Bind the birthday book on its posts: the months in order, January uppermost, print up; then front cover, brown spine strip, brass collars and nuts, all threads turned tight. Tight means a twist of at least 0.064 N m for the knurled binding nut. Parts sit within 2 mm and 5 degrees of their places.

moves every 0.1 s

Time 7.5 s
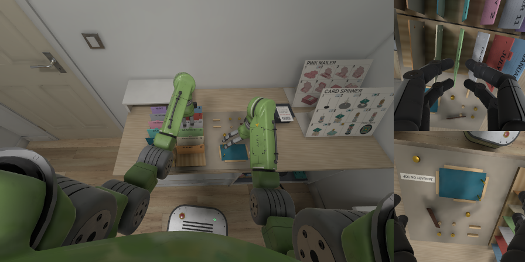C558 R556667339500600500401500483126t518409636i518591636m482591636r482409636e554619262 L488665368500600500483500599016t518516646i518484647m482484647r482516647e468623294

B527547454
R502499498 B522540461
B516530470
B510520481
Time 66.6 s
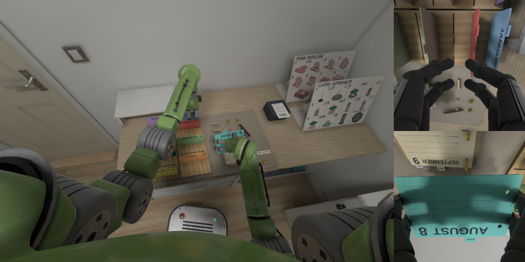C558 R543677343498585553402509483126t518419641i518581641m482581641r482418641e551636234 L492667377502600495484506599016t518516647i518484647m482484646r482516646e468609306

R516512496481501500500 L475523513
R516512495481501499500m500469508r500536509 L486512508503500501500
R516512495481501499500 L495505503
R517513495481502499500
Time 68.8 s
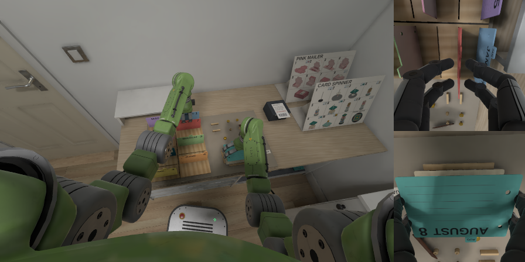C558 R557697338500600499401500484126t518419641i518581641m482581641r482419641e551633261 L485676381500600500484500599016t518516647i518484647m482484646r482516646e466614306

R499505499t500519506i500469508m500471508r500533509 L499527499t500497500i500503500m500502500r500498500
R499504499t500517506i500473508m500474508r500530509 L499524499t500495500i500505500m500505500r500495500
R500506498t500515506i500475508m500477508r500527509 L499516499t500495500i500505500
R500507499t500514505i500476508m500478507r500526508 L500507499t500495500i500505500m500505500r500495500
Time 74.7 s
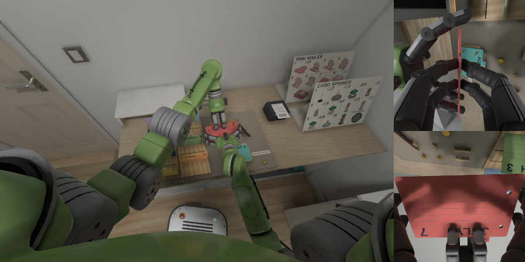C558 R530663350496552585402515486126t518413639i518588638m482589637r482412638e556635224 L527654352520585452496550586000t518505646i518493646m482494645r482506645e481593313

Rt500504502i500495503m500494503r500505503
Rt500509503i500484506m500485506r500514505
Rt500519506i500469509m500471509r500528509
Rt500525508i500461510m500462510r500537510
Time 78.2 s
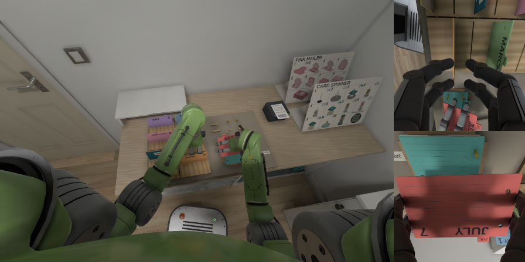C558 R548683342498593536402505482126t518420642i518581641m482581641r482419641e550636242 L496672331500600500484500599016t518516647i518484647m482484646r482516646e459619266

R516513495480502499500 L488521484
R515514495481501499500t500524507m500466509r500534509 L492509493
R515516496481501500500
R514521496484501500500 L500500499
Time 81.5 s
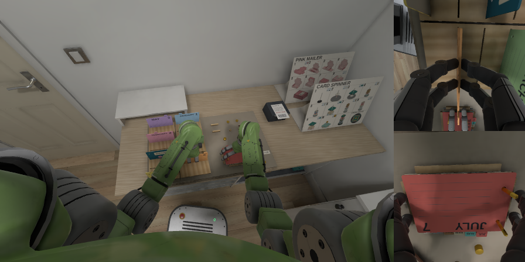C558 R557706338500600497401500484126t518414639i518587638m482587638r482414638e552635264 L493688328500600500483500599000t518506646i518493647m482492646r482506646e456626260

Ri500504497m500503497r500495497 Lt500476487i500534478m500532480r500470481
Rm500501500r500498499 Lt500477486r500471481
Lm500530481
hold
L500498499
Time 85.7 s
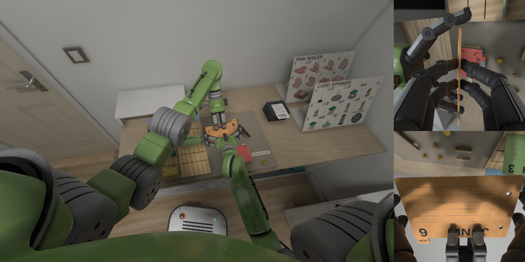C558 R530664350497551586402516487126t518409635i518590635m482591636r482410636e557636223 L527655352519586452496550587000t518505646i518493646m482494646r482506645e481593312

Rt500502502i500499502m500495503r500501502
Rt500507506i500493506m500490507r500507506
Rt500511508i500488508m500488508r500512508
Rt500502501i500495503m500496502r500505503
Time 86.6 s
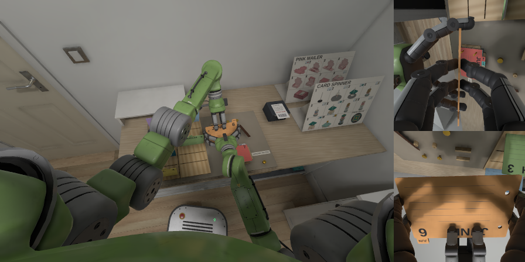C558 R530664350497551586402516487126t518419641i518580641m482580641r482418641e557636223 L527655352519586452496550587000t518505646i518493646m482494645r482506645e481593313

hold
Lt500481489i500527484m500522488r500479489
L499499499t500493497i500510496m500508497r500493497
Lt500501500i500499500m500499500r500501500
Lt500501500r500501500
Lt500501499i500499499m500499499r500501499
Lt500502499i500498499m500498499r500502499
Lt500506500i500494500m500494500r500505500
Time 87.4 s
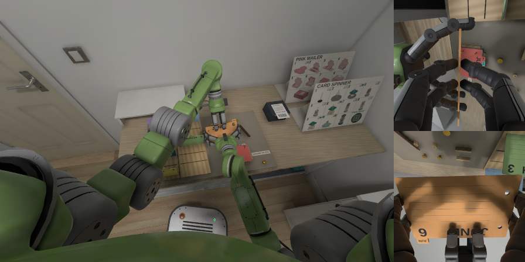C558 R530664350497551586402516487126t518419641i518580641m482580641r482418641e557636223 L527655352519586452496550587003t518509646i518490646m482490645r482509645e481593313

Lt500508500i500493500m500492501r500508501
Rt500521507i500468509 Lm500495501r500506501
Lt500503500
Li500499500
hold
R499500499 L499498500
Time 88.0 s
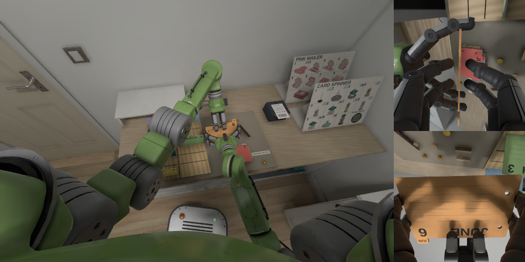C558 R530664350497552586402516487126t518419641i518580641m482580641r482418641e557636223 L527655352519586452496550587016t518516646i518484646m482485646r482516646e481593313

R500502498 L497491504
R501505496 L494483509e498490508
R502509493 L484477517502499500500e494488511
R504512492498500500500 L473478521503499501500e490488510
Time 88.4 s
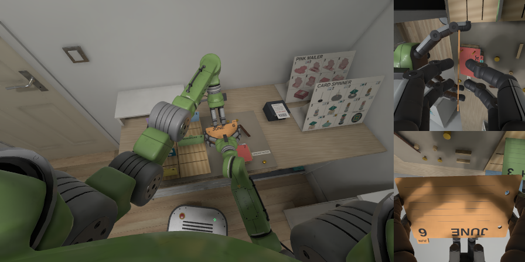C558 R531666349497552586402516487126t518419641i518580641m482580641r482418641e557636222 L524649356519586453496549587016t518516646i518484646m482485646r482516646e480589315

R508512492492500500500 L461490521506499503500
R512513493486501500500 L452507518508499504500
R514513494483501500500t500522507i500469508r500538510 L447516516510499504500
R515512494482501499500 L446516516510499504500
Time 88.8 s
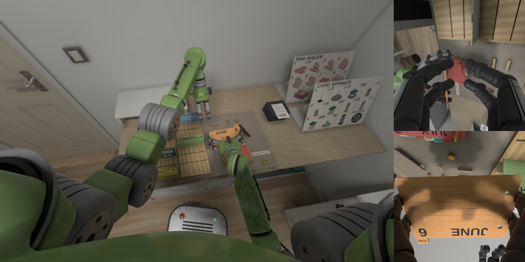C558 R535672346497565576402514485126t518419641i518580641m482580641r482418641e555636223 L506650365516591462492539592016t518516646i518484646m482485646r482516646e472593315

R515511494481501499500e494501512 L446517516510499505500e478516492
R515511495480501500500e492499525 L447517516510498505500e479517493
R516511496480501500500e493498529 L447517516511498505500e479521493
R516512496480501500500e494498530 L447517516510499505500
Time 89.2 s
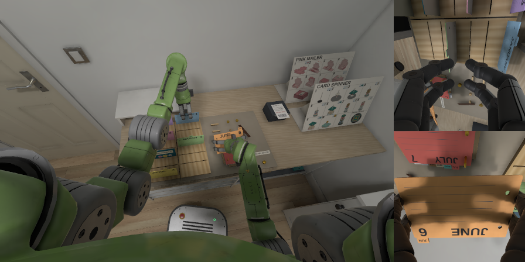C558 R542678344498583556402509483126t518419641i518580641m482580641r482418641e551636232 L484658372511596476488526596016t518516646i518484646m482485646r482516646e463601311

R516512495481502499500e496498531 L447517516510499505500
R515512495481502499500e498496532 L448516517511499505500
R516512494481501499500 L448517516511499505500
R516512494481501500500 L448517516510498505500
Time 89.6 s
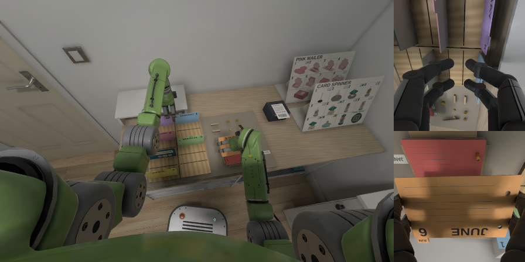C558 R549683341500594533402506482126t518419641i518580641m482580641r482418641e550634244 L462664380505599490486511598016t518516646i518484646m482485646r482516646e455610309

R516514495480501500500 L450520516509498504500
R516516496481501500500 L454521516508499504500
R514521496483501500500 L465520512
R511525496487501499500 L478515508
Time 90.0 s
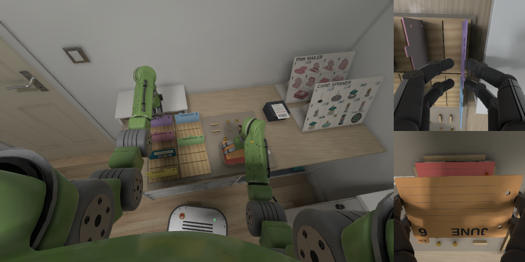C558 R555691339499600507401501483126t518419641i518580641m482580641r482418641e551632257 L444673386501600499484501599016t518516646i518484646m482485646r482516646e448614309

R507521497492501499500i500470508 L491508503
R503515497
hold
R500502498 L501498498501500500500
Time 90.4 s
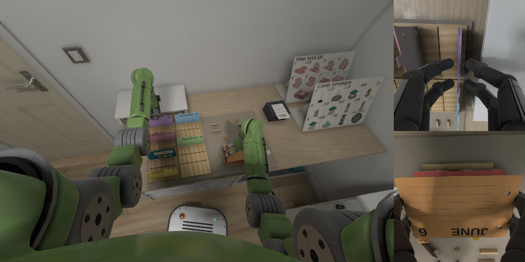C558 R557698337500600500401500484126t518419641i518580641m482580641r482418641e552633260 L441675387500600499484501599016t518516646i518484646m482485646r482516646e447615310

hold
hold
L500499500
hold
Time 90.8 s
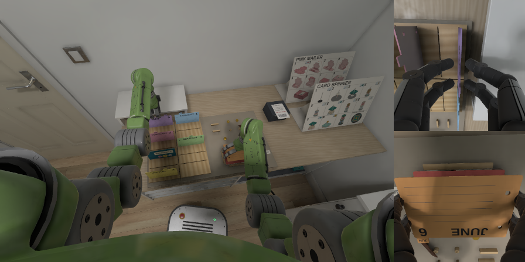C558 R557698338500600500401500484126t518419641i518580641m482580641r482418641e552633261 L441675387500600500484500599016t518516646i518484646m482485646r482516646e447615310

R501499499 L500499499
R501499499
hold
hold
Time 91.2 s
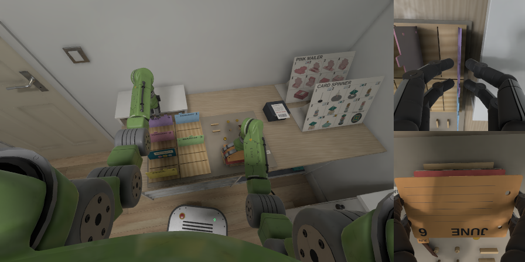C558 R557698338500600500401500484126t518419641i518580641m482580641r482418641e552633261 L441675387500600500484500599016t518516646i518484646m482485646r482516646e447615310

hold
Rt500523507i500471508
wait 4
R500503499499500500500 L500504499
R500506498499500499500 L500511499
R500506498 L501521499
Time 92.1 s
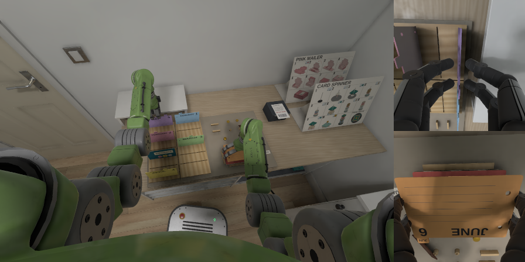C558 R557699338501600499401501484126t518419641i518580641m482580641r482418641e552633261 L441677387500600500484500599016t518516646i518484646m482485646r482516646e447615310

R500505498t500520507i500474508m500467509r500535510 L501527499t500498500i500502500m500502500r500498500
R500505499t500517506i500479507m500472508r500530509 L501524499t500496500i500504500m500504500r500496500
R500506499t500515506i500483506m500476508r500526509 L500516499t500496500i500504500m500504500r500496500
R501507499t500513505i500486506m500479508r500523508 L500507499t500496500i500505500m500505500r500496500
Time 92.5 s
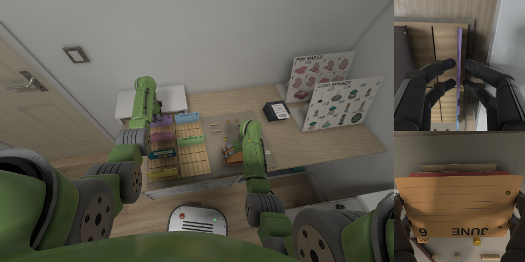C558 R557701338501600499401501484126t518419641i518581641m482581641r482418641e552633261 L441687387500600499484501599010t518513646i518487646m482488646r482513646e447616311

R501508499t500512505i500487506m500480508r500521508 Lt500496500i500505500m500505500r500496500
R500508499 Lt500496500i500505500m500505500r500496500
R500507499t500508503i500489504m500484506r500516506 Lt500496500i500505500m500505500r500495500
R500505499t500502501i500496502m500494503r500505502 Lt500496500i500505500m500504500r500495500
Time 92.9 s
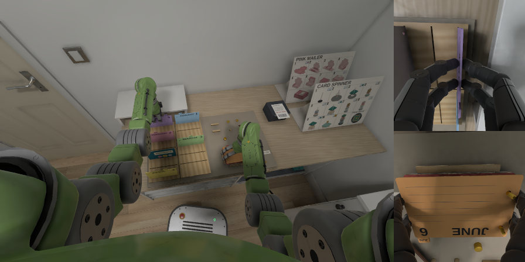C558 R557705338501600499401501484126t518419641i518583640m482583641r482418641e552634261 L441688387500600500484500599001t518509647i518492647m482492647r482509647e447617310

R500502499t500499500i500499500m500499500r500499500 Lt500499499i500502499m500502499r500499499
Rt500499499i500501499m500501499r500499499 Lt500491496i500514493m500514493r500487494
Rt500499499i500501499m500501499r500499499 Lt500483490i500525484m500526484r500475485
Rt500498498i500502498m500502498r500499498 Lt500478487i500531479m500532479r500468479
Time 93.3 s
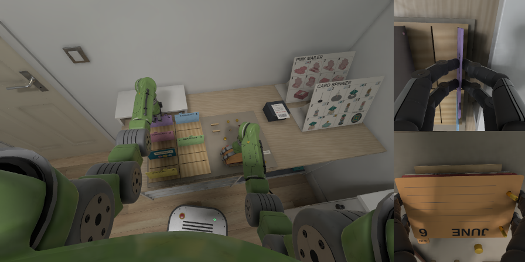C558 R557705338501600499401501484126t518417640i518585639m482585639r482415639e552634261 L441688387500600500484500599000t518507646i518494646m482494646r482507646e447617310

Rt500493496i500505497m500505497r500495497 Li500530480m500531480r500469480
Rt500493495i500507496m500506496r500493496 Li500530481
Rt500495497i500505498m500504498r500496498 L500497499r500470481
Ri500502499r500498499 L500489499
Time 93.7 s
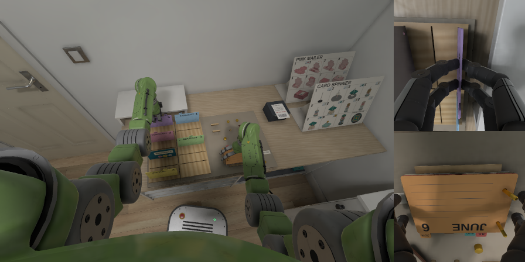C558 R557705338501600499401501484126t518410635i518591636m482590636r482410636e552634261 L441687387500600500484500599000t518506646i518494645m482494646r482507646e447617310

R500498499 L501479497
R500490499 L506466491
R500480499 L512458484
R500467497503500500500 L524456486
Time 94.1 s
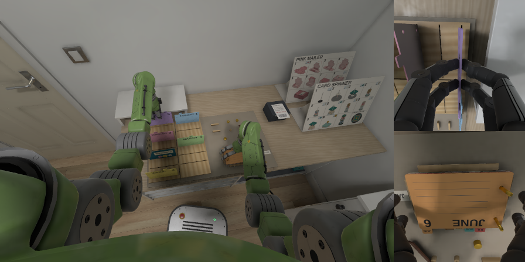C558 R557702338501600499401501484126t518409635i518591636m482591636r482409636e552633261 L443676384500600500484500599000t518506645i518494645m482495646r482507646e448617306

R498458495507499500500 L536459493
R496461494512499500500 L544463500
R494470493516499501500 L548467502498500500500
R493478491519499501500 L550473497496500499500
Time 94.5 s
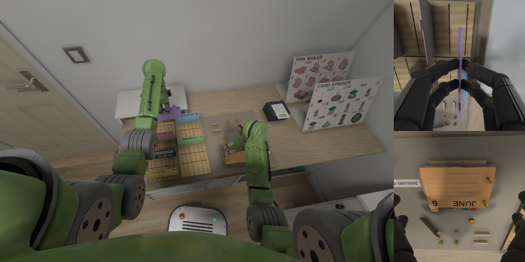C558 R555687337501599515402503483126t518409635i518591636m482590636r482409636e551633250 L459660384500600500484500599000t518506645i518494645m482495646r482507646e455611308

R492480491519499501500 L551479491494501497500
R491480492519499501500 L550487482492501496500
R489479493519499501500 L550493477490502495500
R486480494520499501500 L549497473488502494500
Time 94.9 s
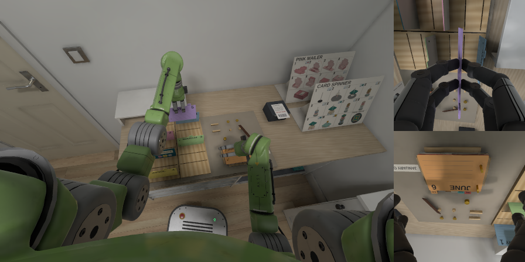C558 R551678334499591540402507483126t518409635i518591636m482590636r482409636e550634233 L480655378504599490485511598000t518506645i518494645m482495646r482507646e463604309

R484479496520499501500 L549497473487502494500
R481479499520499501500 L549498473487501494500
R479479501519499500500 L549499473488502494500
R476479503519499500500 L548500473488502494500
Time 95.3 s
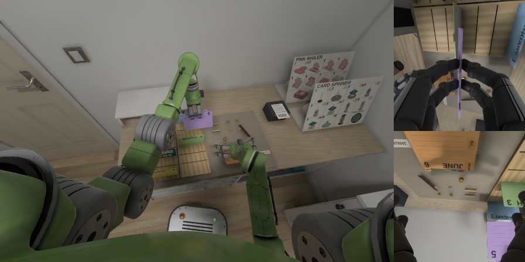C558 R544669335498577564402511484126t518409635i518591636m482590636r482409636e553633219 L501654367511595472489529595000t518506645i518494645m482495646r482507646e470598310

R473479504520499501500 L548501473488502494500
R472479505520499501500 L548501473488501494500
R472481505518499501500e512499495 L545501474489501495500e520495506
R478484504514499500500 L535501480491501496500
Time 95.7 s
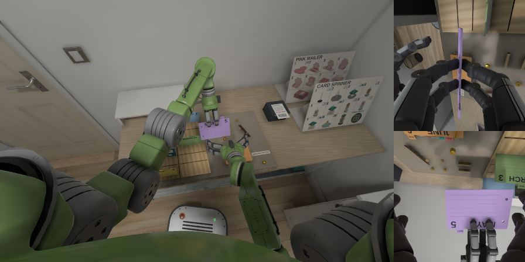C558 R533660338497558582402514486126t518409635i518591636m482590636r482409636e560632214 L520654356517588457494545589000t518506645i518494645m482495646r482507646e478593312

R485489502510499500500 L523501487494501497500
R491494501 L510500493
hold
hold
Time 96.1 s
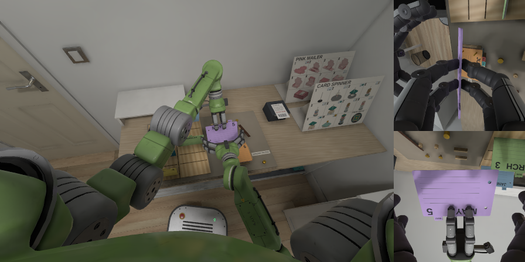C558 R529657339496550586402515487126t518409635i518591636m482590636r482409636e563632214 L527655352519585452496550587000t518506645i518494645m482495646r482507646e481593313

L498499499500500499500
L499499499
hold
hold
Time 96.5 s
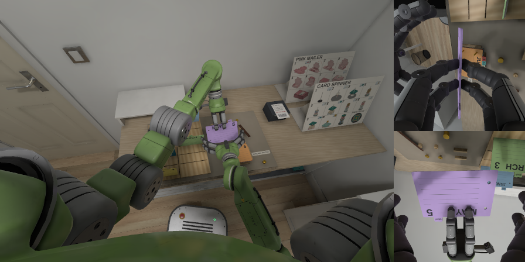C558 R529657339496551586402515487126t518409635i518591636m482590636r482409636e563632214 L527655352519585451497550587000t518506645i518494645m482495646r482507646e481593313

R500502504
R501505511
R502510520499501500500
R502513525
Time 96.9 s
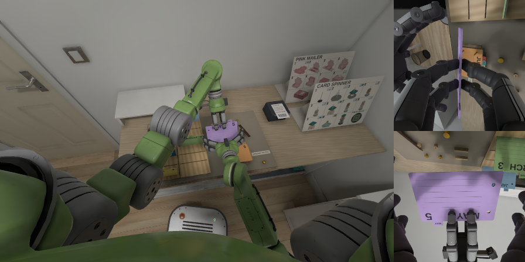C558 R530660343497551586402515487126t518409635i518591636m482590636r482409636e560634218 L527655352519585452497550587000t518506645i518494645m482495646r482507646e481593313

R501512523498501500500
R501508516
R500503507
R500501501
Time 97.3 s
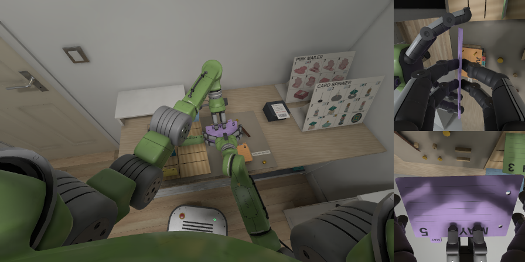C558 R530664350497553585402515488126t518409635i518591636m482590636r482409636e556636223 L527655352519585452497550587000t518506645i518494645m482495646r482507646e481593313

hold
Rt500502502i500498502m500497502r500503502
Rt500508506i500492506m500492506r500508506
Rt500511508i500488508m500488508r500512508
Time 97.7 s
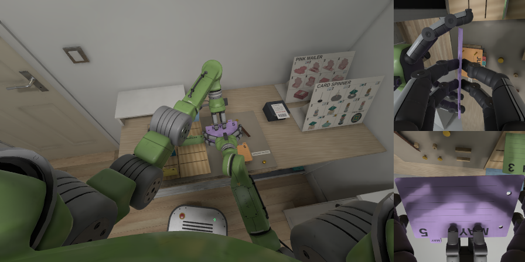C558 R530664350497552585402515488126t518412638i518589638m482588638r482412638e556636224 L527655352519585452497550587000t518506645i518494645m482495646r482507646e481593313

Rt500502501i500496502m500497502r500503502
Rt500506502i500487505m500486505r500513505
Rt500516506i500473509m500472509r500527509
Rt500523508i500463510m500463510r500538510
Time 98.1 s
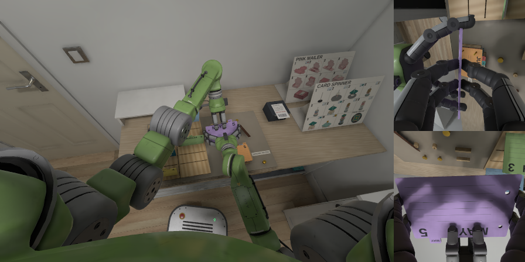C558 R530664350497552585402515488126t518418641i518582641m482582641r482417641e556636224 L527655352520585452497550587000t518506645i518494645m482495646r482507646e481593313

hold
Rm500465509
hold
Lt500484491i500523487m500523486r500476486
Lt500494497i500508496m500508496r500491496
Lt500501500i500499500m500499500r500501500
Lt500501500i500499500m500499500r500501500
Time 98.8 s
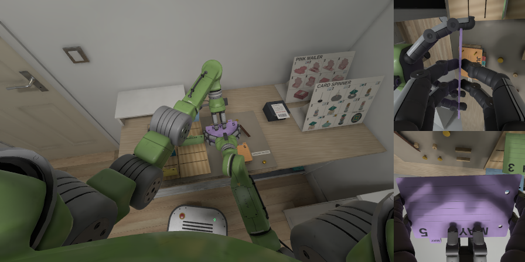C558 R530664350497552585402515488126t518419642i518581641m482581641r482419641e556636224 L527655352519585452497550587000t518508646i518493646m482493646r482508646e481593313

Lt500501500i500499500m500499500r500501500
Lt500502500i500498500m500498500r500501500
Lt500506500i500494500m500493500r500505500
Lt500507500i500493500m500493500r500507500
Lt500504500m500494500
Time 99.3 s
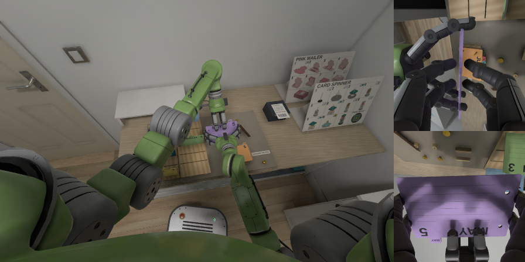C558 R530664350497552585402515488126t518419642i518581641m482581641r482419641e556636224 L527655352519585451497550587012t518515646i518487646m482486646r482514646e481593313

Lr500503500
hold
Li500499500
R499500499 L499498500
R500502498 L498492504
R500505496 L495484508e499491507
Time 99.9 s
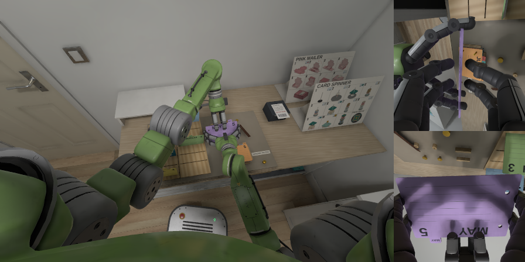C558 R530664350497552585402515488126t518419642i518581641m482581641r482419641e556636224 L527654353519585451497550586015t518516646i518484646m482484646r482516646e481592314

R502509493 L488474512503499501500e496490505
R503512491498500500500e502500496 L480471511505499502500e491490499
R508513491493500500500e497498498 L469478501510499505500e484500482
R512513492487500500500 L460492488514498507500
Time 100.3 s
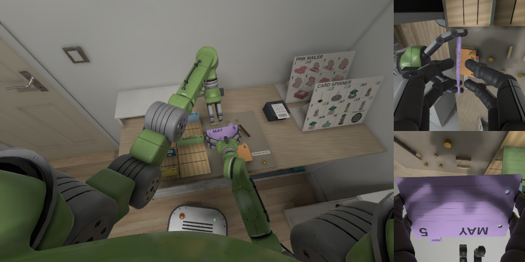C558 R532669347497556583402514487126t518419642i518581641m482581641r482419641e556636221 L519644357517589459494543590015t518515646i518484646m482484646r482516646e477589311

R514512493483501500500 L455501479516498507500
R515512494481501500500 L454506474515498507500
R515511495481501499500 L456512470511499506500
R516511495481501499500 L459517467507499505500
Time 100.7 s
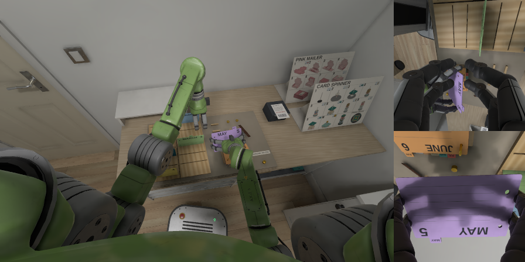C558 R539675345498574567402511485126t518419642i518581641m482581641r482419641e553637228 L501646349510597479488522597015t518515646i518484646m482484646r482516646e467600291

R516512496481501499500 L461521465505499504500
R516512496481501500500 L462522464505499503500
R516512495481501500500 L462523463505500503500
R516512494480501500500 L462522463505500503500
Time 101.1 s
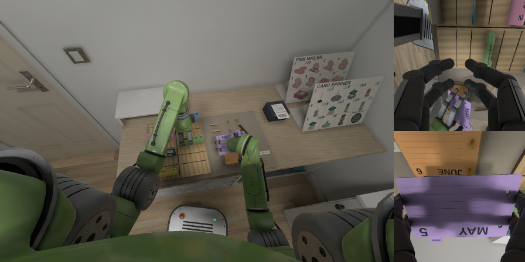C558 R546681343498589545402507483126t518419642i518581641m482581641r482419641e551636238 L486655335506599488486513598015t518515646i518484646m482484646r482516646e458611271

R516513495480501499500 L462522463505500503500
R516513495481501499500e500496522 L462522463505499503500e485526452
R516514495481501499500e502492533 L462523464504499503500
R515516495481501500500 L462523464504499503500
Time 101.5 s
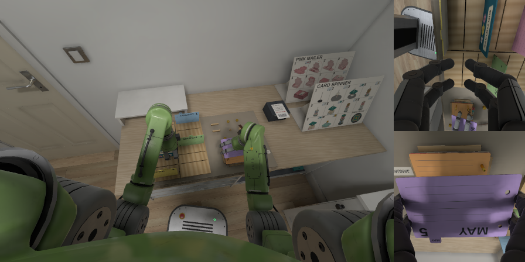C558 R552686340499598520402503483126t518419642i518581641m482581641r482419641e551634251 L470663321503600495484505599015t518515646i518484646m482484646r482516646e452621251

R514520497483501500500 L463524466504500503500
R511525497487500500500 L466525470503500503500
R507522497492500499500 L474521478
R502515498 L483515486501500501500
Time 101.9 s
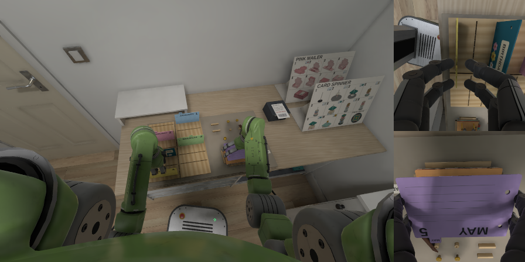C558 R557695339499600500401499483126t518419642i518581641m482581641r482419641e552632262 L457672309500600500484500599015t518515646i518484646m482484646r482516646e451627235

R500507499 L492508493
L497503497
hold
hold
Ri500467509m500465509r500537509
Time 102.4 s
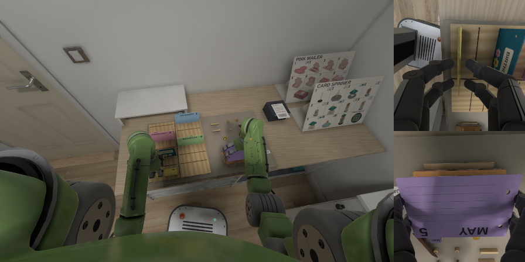C558 R557697339500600500401500483126t518419642i518581641m482581641r482419641e552633262 L454675308500600500484500599015t518515646i518484646m482484646r482516646e451628232

hold
hold
L501499499
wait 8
R500502498499501500500 L500505499
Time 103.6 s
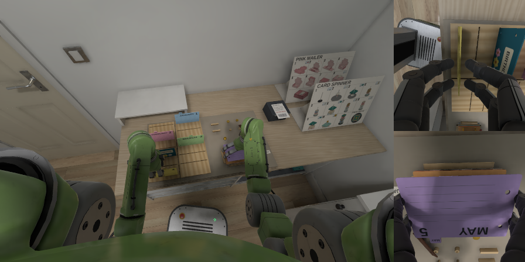C558 R557697339500600500401500483126t518419642i518581641m482581641r482419641e552633262 L455674308500600500484500599015t518515646i518484646m482484646r482516646e451628232

R500505498498501499500 L499512499
R499505498 L499522499
R499504499t500518506i500469509m500467509r500534509 L500527500t500498500i500502500m500502500r500498500
R500505499t500516505i500473508m500470509r500530509 L500525499t500496500i500504500m500504500r500496500
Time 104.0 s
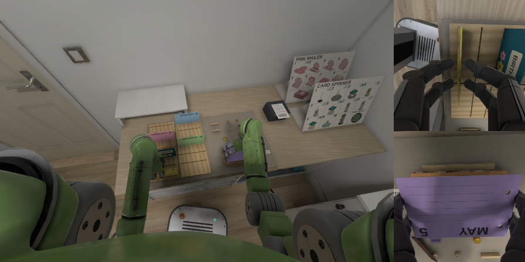C558 R557699338501600498401501484126t518419642i518581641m482581641r482419641e552633263 L455682308500600500484500599014t518515646i518485646m482485646r482516646e451630232

R500506499t500514505i500476508m500473509r500528509 L500517499500500500500r500496500
R500507499t500513504i500478507m500475508r500526508 L500508499t500496500i500504500m500504500r500496500
R500509499i500479507m500476508r500526508 Lt500496500i500504500m500504500r500496500
R500510499r500525508 Li500504500m500504500r500496500
